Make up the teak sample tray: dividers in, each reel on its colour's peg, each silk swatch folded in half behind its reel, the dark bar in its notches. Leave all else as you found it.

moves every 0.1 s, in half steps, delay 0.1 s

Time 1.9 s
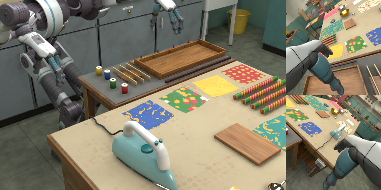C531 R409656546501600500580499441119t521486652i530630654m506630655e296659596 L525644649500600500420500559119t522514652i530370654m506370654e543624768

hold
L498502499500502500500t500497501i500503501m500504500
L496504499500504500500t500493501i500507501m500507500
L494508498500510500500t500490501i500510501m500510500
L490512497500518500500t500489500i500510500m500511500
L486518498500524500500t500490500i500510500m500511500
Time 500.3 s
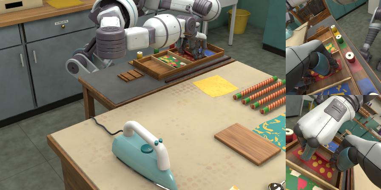C531 R571694679508599507575489566000t517549653i528562655m505563655e467635577 L553694699500600509575495566000t516450653i533441654m506434656e607676809

R500504500497502501500 L505502504488500511500
R501504498497500501500 L503504503488500511500
R500504500497500501500 L503504503488500511500
L502502501491500508500
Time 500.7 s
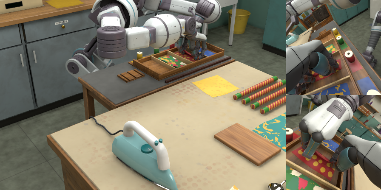C531 R571695679507600506575491565000t517549653i528562655m505563655e468634578 L553695699492600500575506566000t516450653i533441654m506434656e604682815

R500502500499502502500
hold
hold
hold
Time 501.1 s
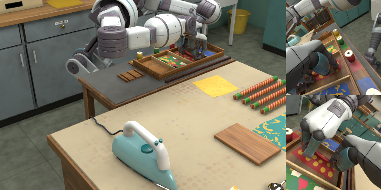C531 R571695679506600506576491565000t517549653i528562655m505563655e468634578 L553695699491600498575508565000t516450653i533441654m506434656e604683816

hold
R499500497 L498502499503500499500t508476491
R495500496497500501500t506518494i501489496m501495497 L497502497t507483494i496508497m500507496
R495500496497500503500t504504498i502502499m501504498e501504498 L495500494503502497500t506497498i497495500m500499498
R495500496497500503500t504495500i502511500m501510499 L495500496t505507500i498488501m500493499
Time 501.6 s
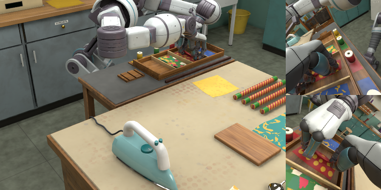C531 R570695678505600504576493565000t518549653i529563655m505564655e468634578 L553695698492600500576506565000t515450653i531439654m506434655e604682814

R495502496497500503500t504493500i501513500m501511499 L497500497503500497500t507509501i499487501m500492499
R495502496497500503500t503491501i500511500m500509501 L497502497t506509501i498487500
Rt501496501i500504500m500503501 L499500497501500498500t502504501i499494500m500497500
Rt500499500 Lt500501500i500499500
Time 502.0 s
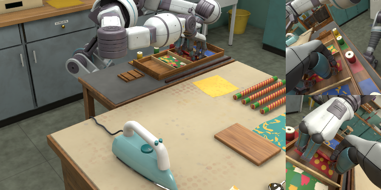C531 R569695677503600503576496565014t522541653i530576655m506575655e468634578 L552695698493600501576504565013t523459653i529425655m506426654e604681813

Ri500498500m500499500 Lt499499500
hold
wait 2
L498498499503500499500
R501498498503500499500 L498498499504500495500
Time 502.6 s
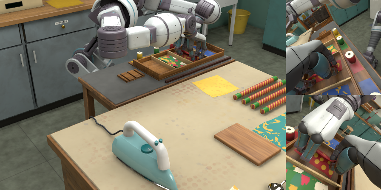C531 R569695677503600503576496565012t522542653i530574655m506574655e468634578 L552695698493600501576504565011t522458653i530426655m506426654e605681812

R499496497506500495500 L496496499507502490500
R497494497507502492500 L497494497511502487500
R495494496508502488500 L497492497514502483500
R497494497510502488500 L499492497514504483500
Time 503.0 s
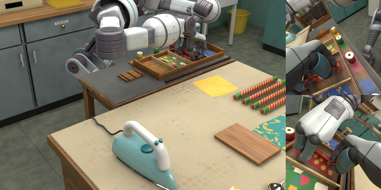C531 R569694677507600506576490564012t522542653i530574655m506574655e463636577 L552694698501600507576495564011t522458653i530426655m506426654e607675807

R499494497510500488500 L498494499514504483500
R502496501509500490500 L502494501512502487500
R503498503509500490500 L503496503510500488500
R505498504507500490500 L507496504509500490500e507468485
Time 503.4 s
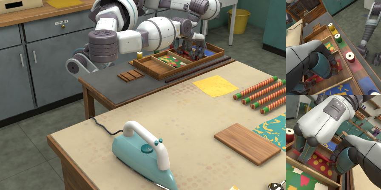C531 R569693677515598513575480563012t522542653i530574655m506574655e458639577 L552693698512598516576481562011t522458653i530426655m506426654e608668801

R505498504507500492500 L505498506507502490500
R505498504507500492500 L507496504507502492500
R507498504507500492500 L506498506507500492500
R506498506507500492500 L507498504507500492500
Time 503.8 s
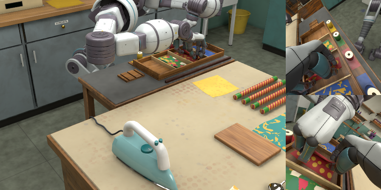C531 R570693678521596517574473562012t522542653i530574655m506574655e455641577 L554692699518596522575472560011t522458653i530426655m506426654e609663799

R506498506507500492500 L506500506506500494500
R505500504506500494500 L506498506506500494500
R505502504506500494500 L508498507506500494500
R505500504506500494500 L507498504504502493500
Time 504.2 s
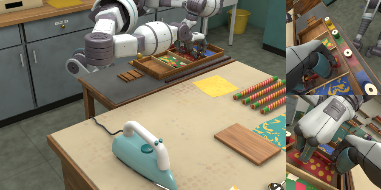C531 R572692679526594521572466560012t522542653i530574655m506574655e454642577 L556692701523594526573466559011t522458653i530426655m506426654e610660797

R505500504506500494500 L507500504504502493500
R507500504506500494500 L507500504506500494500
R506500506506500494500 L507500504506500495500
R505500504504500495500 L507500504504500495500
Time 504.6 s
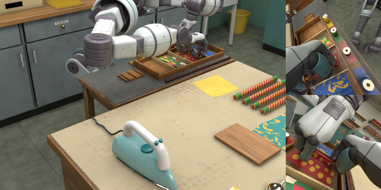C531 R573692680530592525571460559012t522542653i530574655m506574655e454643577 L557692702527592529572460557011t522458653i530426655m506426654e610658796

L505500504
R501500503503500499500 L501500503501500496500
hold
L500500500
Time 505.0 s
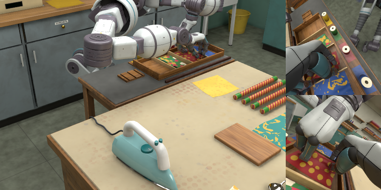C531 R574692681532591527570458558012t522542653i530574655m506574655e453643577 L558692703530590530571458556011t522458653i530426655m506426654e610657796

hold
hold
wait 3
R498500499
R498502499 L498502499499500502500
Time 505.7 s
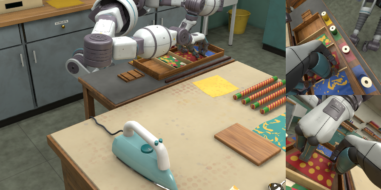C531 R574692681532591527570458558012t522542653i530574655m506574655e453643577 L558692703530590530571458556011t522458653i530426655m506426654e610657796

R496502499498500499500 L497502497
R496504501 L497502497
R494504500499500502500 L497502497
R494504500499500502500 L496504499499500502500
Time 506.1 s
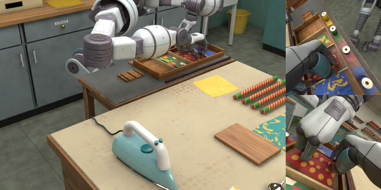C531 R573693681532591527570458558012t522542653i530574655m506574655e453643577 L558692702529591530571458556011t522458653i530426655m506426654e610657795

R496504499 L496504499
R496504499497500501500 L499504497497500501500
R496504499 L499504497497500501500
R496504499497500503500 L496504499497500503500
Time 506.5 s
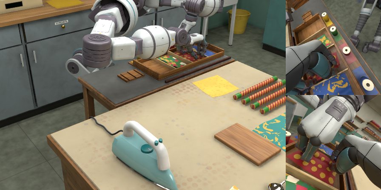C531 R572694681531591526570460559012t522542653i530574655m506574655e452643577 L557693702528591529572460557011t522458653i530426655m506426654e610659796

R496504499
R494502498496500505500 L496502499496500505500
R493502496496500507500 L496502499496500507500
R493502496494500506500 L494502500496498507500
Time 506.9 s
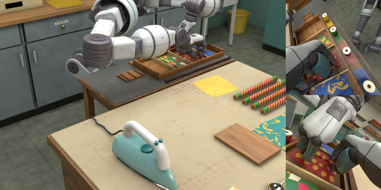C531 R571694680529593524571463560011t522542653i530574655m506574655e452643577 L556693701525593527573463558011t522458653i530426655m506426654e610661797

R492500498494500506500 L494502500494498506500
R490500497493500508500t499499501 L494500500494500506500
R493500496493500508500 L496500501493500508500
R493502496493500508500 L496500499493500508500
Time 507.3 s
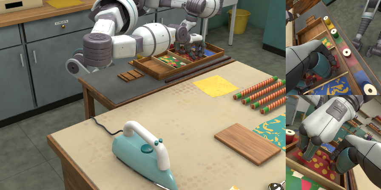C531 R569694679524595520573469561011t521543653i530574655m506574655e453642577 L555694701521595524574469559011t522458653i530426655m506426654e609664800

R493502496493500508500 L496502499494500506500
R492502498494500506500 L494502500496500507500
R492500498496500505500t500497500 L494502500496498507500
R494502498497500503500
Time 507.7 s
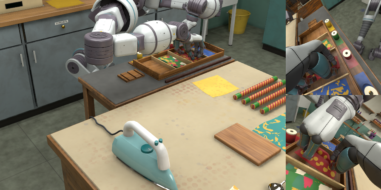C531 R567695679519597516574475562010t521544653i530574655m506574655e455641577 L553694701516597520576475561011t522458653i530426655m506426654e609667802

R499502497497500503500 L500500500497500501500
hold
R500500500 L500500500
hold
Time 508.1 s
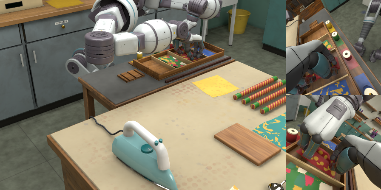C531 R567695678517598514575478562011t521542653i530574655m506574655e455640577 L553694701514597518576477561011t522458653i530426655m506426654e609668803

Rt501498501
hold
R499502497499500502500 L498500499499500502500
R495502496 L496500501497500503500
R493502496497500503500 L496500501496500505500
R493502496497500503500 L496500501
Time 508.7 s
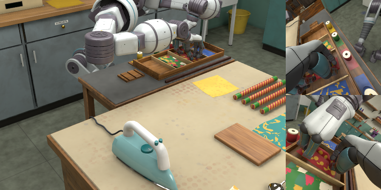C531 R566695678516598514575479563011t522543653i530574655m506574655e455640577 L552694701513598517576479561011t522458653i530426655m506426654e608669804

R495502496496500505500 L496502499497500503500
R495502496t500497501 L496502499497500503500
R495502496497500503500 L496502499496500505500
R495502496497500503500 L496500501
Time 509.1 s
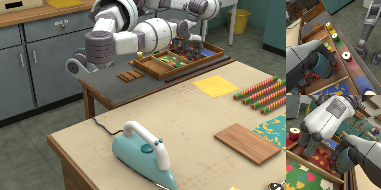C531 R565695677514598511576482563011t522543653i530574655m506574655e455640577 L552694701510598515577482562011t522458653i530426655m506426654e608671805

hold
R498502499t499497500 L498500499
Rt499497500
L501500498499500502500
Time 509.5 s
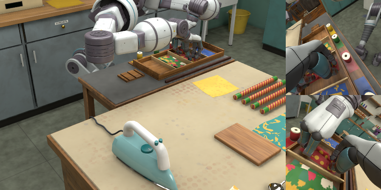C531 R564695677512599510576484563011t522542653i530574655m506574655e455639577 L551694701509599514577484562011t522458653i530426655m506426654e608671805

hold
hold
R500500500499500502500
L500498500
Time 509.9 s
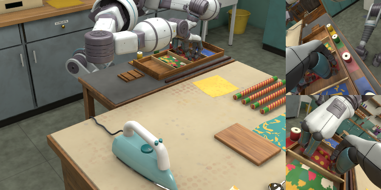C531 R564695677512599510576484563012t521542653i530574655m506574655e455639577 L551694701508599514577485562011t522458653i530426655m506426654e608672805

R502496501 L499496502
R502494501497500501500 L501494503497498501500
R502490501497500503500t500500501 L502492501497498503500
R503488503496500505500t500502500e517496499 L504488501496500505500e501496511
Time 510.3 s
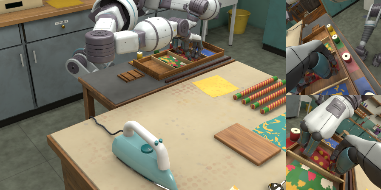C531 R564694677511599509576486563014t521540653i530574655m506574655e457638577 L551693701508599513577486563011t522458653i530426655m506426654e608672806

R508484502496500505500 L504484501496500505500
R508484502494500505500 L505482504496500505500
R511478504494500505500 L505478504496500507500
R513474506494500506500 L507476504496500507500
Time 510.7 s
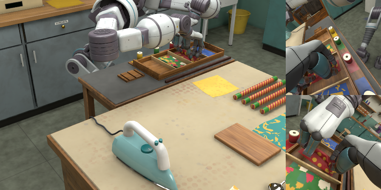C531 R565691677507600506577490564012t521542654i530574655m506574655e462636577 L552690701504599510577490563011t522458653i530426655m506426654e608671809

R515470507496500507500 L511472504494500505500
R517468507496500505500 L513470506494500505500
R518464510496500505500 L513464506496498505500
R519462512494500505500 L514462509496498505500
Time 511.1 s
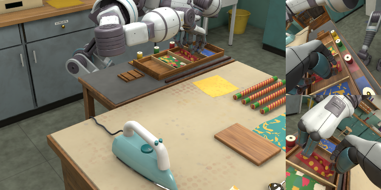C531 R569685678503600503577495564012t521542654i530574655m506574655e469630578 L554684702500600506577496563011t522458653i530426655m506426654e608670811

R520464510494500505500 L514462509496500505500
R516468509 L512468508
R511476505499500502500e521488507 L509478505499500502500
R508484502499500502500e514496502 L506486502
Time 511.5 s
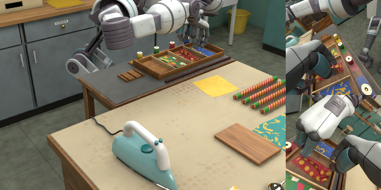C531 R572678680501600500577499564012t521542654i530574655m506574655e475625580 L556677704497600504577499564011t522458653i530426655m506426654e608668813

R504494501 L502494501
hold
hold
L500500500
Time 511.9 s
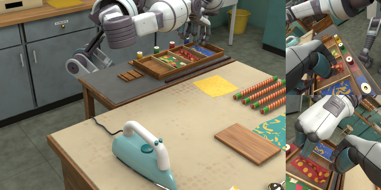C531 R573676681500600500577500564012t521542654i530574655m506574655e476625580 L557675704497600504577500564011t522458653i530426655m506426654e608668813

hold
R498504499 L500504500
R498508499 L498508499
R494516498501500498500 L497516497
R490522497 L495522496501500498500e498504499
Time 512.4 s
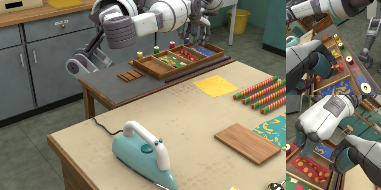C531 R572677680500600500577500564012t521542654i530574655m506574655e475626580 L556676704497600504577500564011t522458653i530426655m506426654e608669813

R489530496503500499500 L495530494e498506499
R487532494503500497500 L494530494503500499500
R487534494 L494534494503500499500
R489530496 L494530494
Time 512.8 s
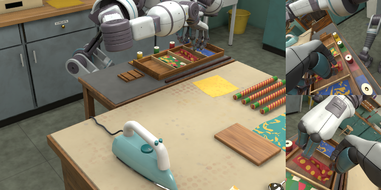C531 R570683680502600501577498564012t521542654i530574655m506574655e471629579 L555683703498600506577498564011t522458653i530426655m506426654e607671812

R492526498503500499500 L493526496501500498500
R494522498 L495522496
R496518499 L495518496
R496514499 L497512497
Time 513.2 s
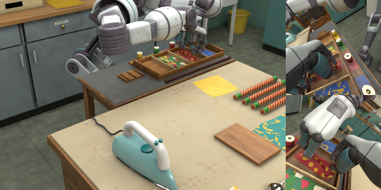C531 R568689679503600503577496564012t521542654i530574655m506574655e469632578 L554688702499600506577497564011t522458653i530426655m506426654e607674812

R498508499 L498508499
R498504499 L498504499
R500502500
hold
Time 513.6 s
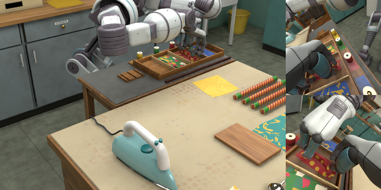C531 R568690679503600503577496564012t521542654i530574655m506574655e469632578 L554689701499600506577497564011t522458653i530426655m506426654e607674812

hold
R501502498 L501502498497500501500t500496500i500504500m500503500
R501504498 L501504496496498505500t500497499i500503499m500501500
L501506496496498507500t500490497i500507498m500503499
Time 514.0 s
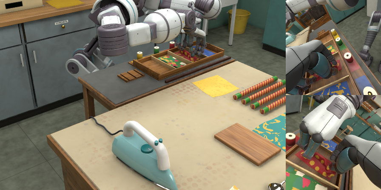C531 R568691679503600503577496564012t521542654i530574655m506574655e469632578 L554690701498600505577499564007t522455653i530429655m506428654e606676812

R502504501500498500500 L501504496496498507500t499499500i500502500m500502500
R502506501 L501504496494498505500t500497499i500503499m500502499
R501506498500498500500 L501504496494498505500t501491497i499506497m500503498
Lt500503501i500499500m500499500
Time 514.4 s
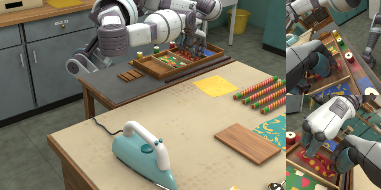C531 R568692679502600503576496565012t521542654i530574655m506574655e469632578 L554691700494600501576504565000t522450651i530434653m506430653e605679814

R500500500 Lt500498500i500501500m500501500
Lt501492498i500506499m500503500
Lt502487495i500509497m500505498
Lt500504501i500497501m500498501
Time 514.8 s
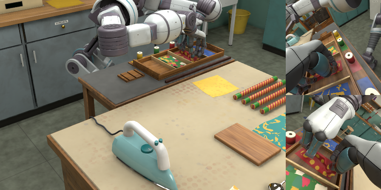C531 R568692679503600503576496565012t521542654i530574655m506574655e469632578 L554691700493600501576505565000t522448651i530434653m506433653e605679814

Lt500506502m500497502
hold
L500502500
R500502500
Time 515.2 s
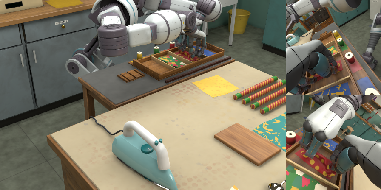C531 R568692679503600503576496565012t521542654i530574655m506574655e469632578 L554691700493600501576505565002t521453653i530431654m506430655e605679814

R500504500 L500504500
R500506500 L500506500
R500506500 L500508500
R500506500 L500508500
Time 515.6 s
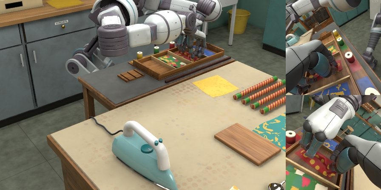C531 R568693679503600503576496565012t521542654i530574655m506574655e469633578 L554692700493600501576505565003t521454653i530431654m506430655e605680814

R498506499 L498508499
R499506497 L499508497
R497506497 L499506497
R495504496
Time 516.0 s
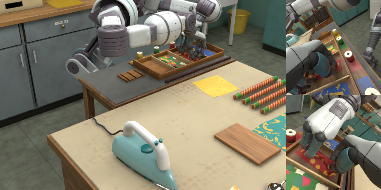C531 R568694678503600503576496565012t521542654i530574655m506574655e469633578 L554693699493600501576505565003t521454653i530431654m506430655e605681814

R493502496 L496502499
R492500493
R492500493 L497502497
R494502494 L497500497
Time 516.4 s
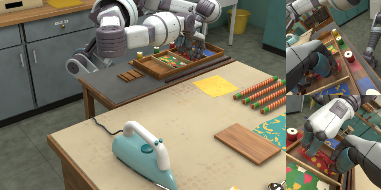C531 R566694677503600503576496565012t521542654i530574655m506574655e466634578 L553694699493600501576505565003t521454653i530431654m506430655e605681814

R494502494 L497500497
R494502494
R493500496 L499502497
R495502496 L497502497
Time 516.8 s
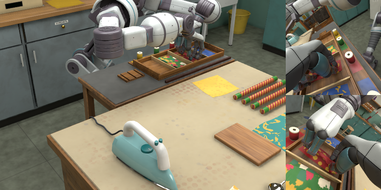C531 R565694676503600503576496565012t521542654i530574655m506574655e464635577 L552694699493600501576505565003t521454653i530431654m506430655e605681813

R495504496 L496504499
R497504497 L498504499
R499504497 L500506500
R500504500
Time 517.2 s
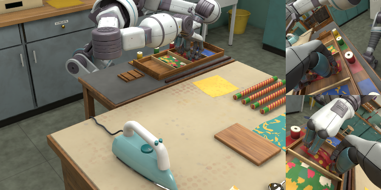C531 R564695675503600503576496565012t521542654i530574655m506574655e463635577 L552695698493600501576505565003t522454653i530431654m506430655e605682813

R500504500 L500504500
Le501494503
hold
hold
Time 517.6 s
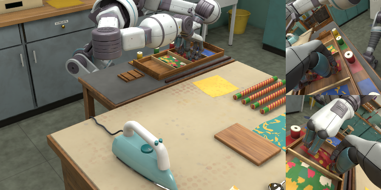C531 R564695675503600503576496565011t521542653i530574655m506574654e463636577 L552695698493600501576505565003t522454653i530431654m506430655e605681814

R500502500t501500500
hold
Rt501499499i500501500m500502500 Lt500502500i500498500m500499500
R502502501t501494499i500506500m500506500 Lt500507500i500494500m500495500
R505502504t500490500i500510500m500510500 L504500501t500508500i500494500m500494500
R505500504t500490500i500510500m500510500 L505500504501500498500t500508500
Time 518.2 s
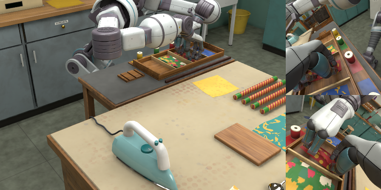C531 R565696676503600503576496565021t522538653i530579654m506579654e463635577 L552695698493600501576505565012t521459653i530426654m506426655e605681814

R505500504t500492500i500504500m500505500 L505502504t500502500
R505500504i500499500m500500501e510502501 L503500503503500499500
R505502504497500501500t500499500i500499500m500501500e515500500 L503500503t500498500
Rt500509499i500497499m500499499e512500502
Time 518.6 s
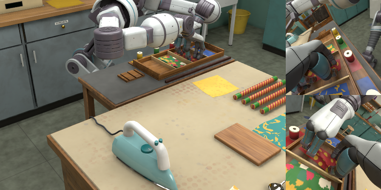C531 R566696677502600502576497565032t522531652i530582655m506583655e466635577 L553695699494600502576503565016t521461653i530425654m506424655e605680814

R502500501t501517497i500493498m500497498
Rt502524494i500488496m500494498
hold
Rt501507498i500496499m500497500
